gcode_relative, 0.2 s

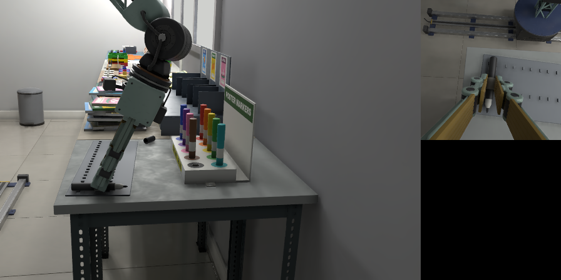R 760 -452 35, -42 2 -91, 6 100 0, 17. Base. Camera 823 -1379 388, 18 94 -27, 98 -18 4

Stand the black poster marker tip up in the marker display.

G91 G1 X0.0 Y0.0 Z0.0 A0.0 B0.0 C0.0 S0.0
